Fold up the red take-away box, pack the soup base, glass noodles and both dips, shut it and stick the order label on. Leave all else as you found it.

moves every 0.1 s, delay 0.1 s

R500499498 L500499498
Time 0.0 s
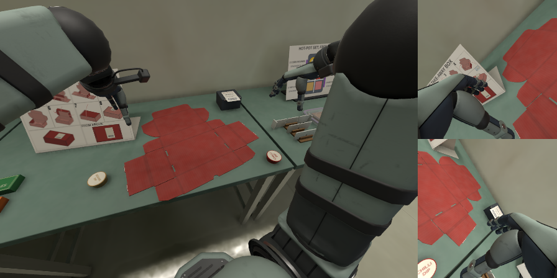C544 R557554346500600500449500586081t513490603i518589604m503590605r489590602e536506276 L437559335500600499551499414080t513510603i518411604m503411605r489410602e443516245 E470544

R500497498 L500498498
R500493499e500494501 L500493499e500495501
R499487499e499487502 L499487499e500488501
R499481498e499481502 L499482498e499482501
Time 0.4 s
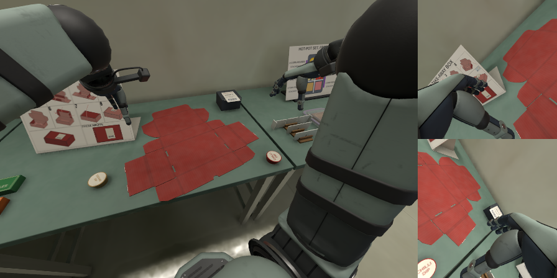C544 R557553346500600500449500586081t513490603i518589604m503590605r489590602e536507276 L437558335500600499551499414080t513510603i518411604m503411605r489410602e443517245 E470544

R499476498e500479500 L499477498e500480501
R500472498e503478499 L500472498e503479502
R500474499e502479500 L500474498e503480502
R500477499e500479501 L500478499e501480501
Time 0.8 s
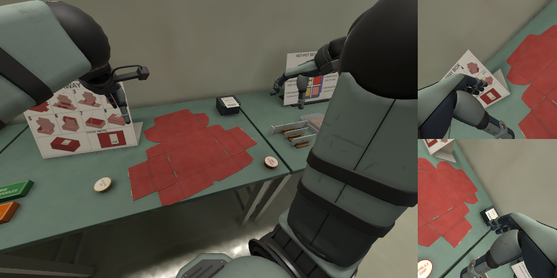C544 R557552346500600500449500586081t513490603i518589604m503590605r489590602e537506276 L437557335500600499551499414080t513510603i518411604m503411605r489410602e444516245 E470544

R499477499e500479501 L499478499e501479501
R499478498e499479501 L499478498e500479501
R500479498e500479501 L500478498e500480501
R500478498e500479501 L500478498e500480502
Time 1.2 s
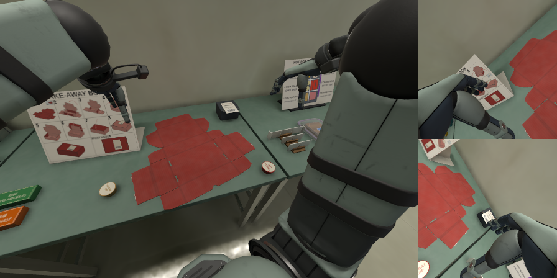C544 R557552346500600500449500586081t513490603i518589604m503590605r489590602e537507276 L437557335500600499551499414080t513510603i518411604m503411605r489410602e444517245 E470544

R500478498e500479501 L500478499e500480502
R500478499e500479501 L499478499e500479501
R499477499e500479501 L499478498e500479501
R499478498e499479501 L499479498e500480501
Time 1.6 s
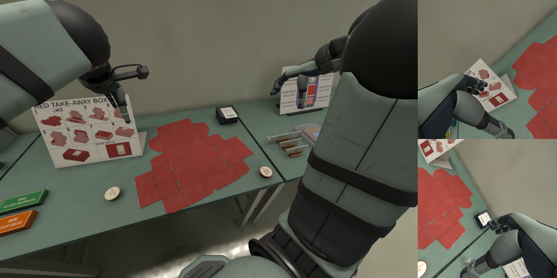C544 R557552346500600500449500586081t513490603i518589604m503590605r489590602e537507276 L437557335500600499551499414080t513510603i518411604m503411605r489410602e444517245 E470544

R500478498e500479501 L500478498e500480501
R500479498e500479502 L500479498e500480501
R500479498e500479502 L500479498e500480501
R499482498e498480502 L499482498e498480501
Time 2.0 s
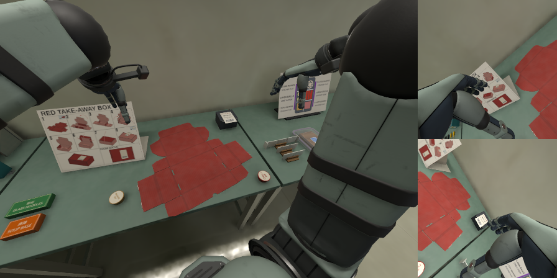C544 R557552346500600500449500586081t513490603i518589604m503590605r489590602e537507276 L437557335500600499551499414080t513510603i518411604m503411605r489410602e444517245 E470544

R499486499e497482503 L499487498e497482501
R499492499e498490503 L500493498e498490502
hold
R500499498 L500499499
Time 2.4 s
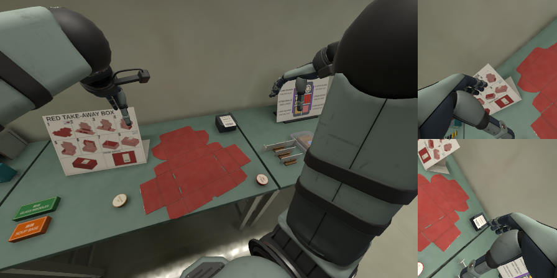C544 R557554346500600500449500586081t513490603i518589604m503590605r489590602e536506277 L437559335500600499551499414080t513510603i518411604m503411605r489410602e443516245 E470544

hold
hold
hold
R499500499
R499503501
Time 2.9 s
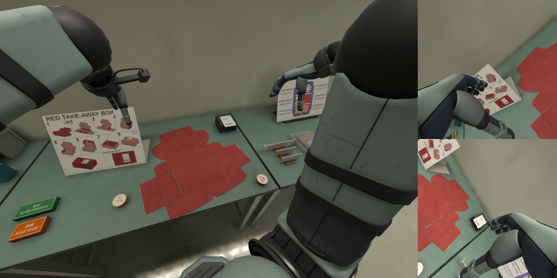C544 R557554346500600500449500586081t513490603i518589604m503590605r489590602e536506276 L437559335500600499551499414080t513510603i518411604m503411605r489410602e443516245 E470544

R499508505499499501500e505501505
R498513509499499502500e509501506
R497518513498499503500e511502508
R495525515498498503500e513503511 L500500498
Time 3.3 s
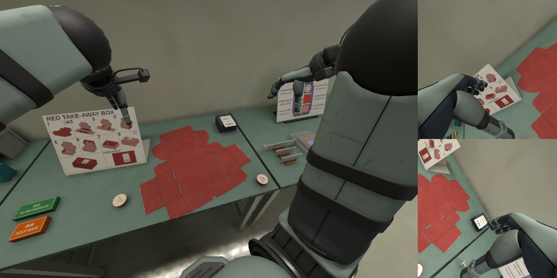C544 R556557348498600499449500586081t513490603i518589604m503590605r489590602e538506278 L437559335500600499551499414080t513510603i518411604m503411605r489410602e443516245 E470544

R492530516497497503500e515504512
R489535517497497503500e517505514
R485539517497496504500e519506516
R481543515496495504500e521507517
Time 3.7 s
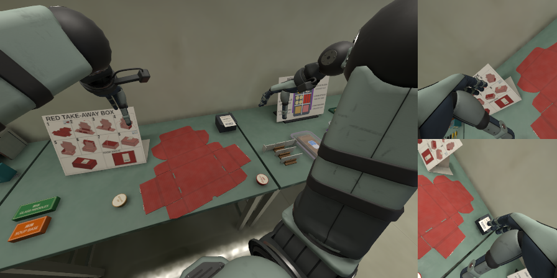C544 R554567355494600495446502584081t513490603i518589604m503590605r489590602e544508283 L437559335500600499551499414080t513510603i518411604m503411605r489410602e443516245 E470544

R476544512495495503500e522509517
R471545508495494503500e523511516
R467543503496493503500e525513516
R463541498497491503500e525515516
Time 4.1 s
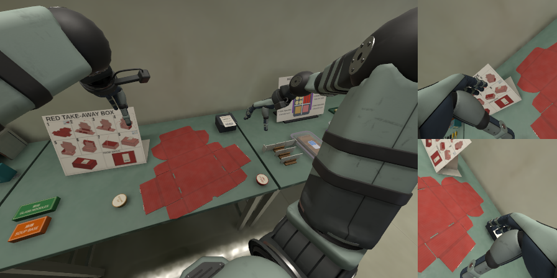C544 R545586361490599487440504580081t513490603i518589604m503590605r489590602e553512289 L437559335500600499551499414080t513510603i518411604m503411605r489410602e443516245 E470544

R460536493497490502500e525516516
R459530489497489501500e525517515
R459523484498488501500e525519514
R460516481500487501500e525520513
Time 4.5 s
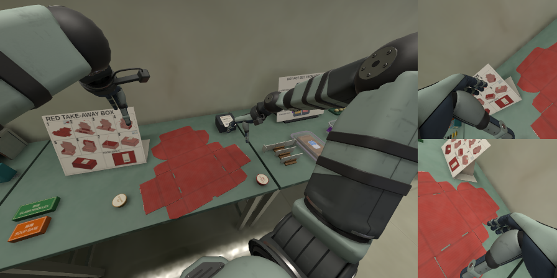C544 R527605359489597479428507569081t513490603i518589604m503590605r489590602e564518295 L437559335500600499551499414080t513510603i518411604m503411605r489410602e443516245 E470544

R463509480501487500500e524521512
R467503479502487500500e523521511
R472497478504487500500e521522509
R478492479505488500500e520521507
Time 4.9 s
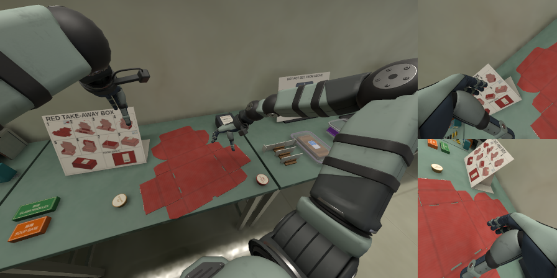C544 R512610351492597477416506554081t513490603i518589604m503590605r489590602e574526300 L437559335500600499551499414080t513510603i518411604m503411605r489410602e443516245 E470544

R483489480505489499500e518521506
R488486482506489499500e516520506
R493485485507490499500e515519504
R497485487507492499500e513517503
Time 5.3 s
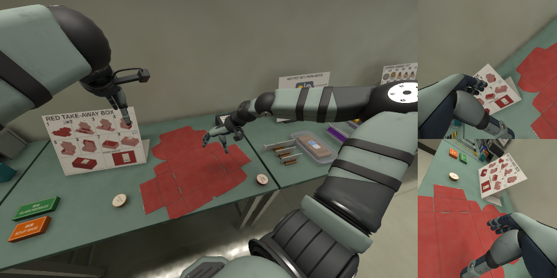C544 R504606344496599484408503539081t513490603i518589604m503590605r489590602e583535302 L437559335500600499551499414080t513510603i518411604m503411605r489410602e443516245 E470544

R500486489507494499500e511516502
R502487491506494499500e509513502
R503488493505495499500e507511502
R504491494505497499500e506509501
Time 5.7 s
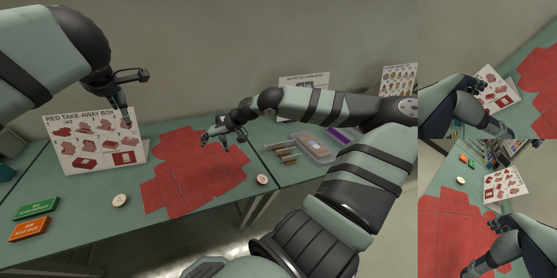C544 R504600340498600494404500529081t513490603i518589604m503590605r489590602e588542303 L437559335500600499551499414080t513510603i518411604m503411605r489410602e443516245 E470544

R503493495504498499500e504507501
R502495497e502504501
R501497498501499499500e500501501
hold
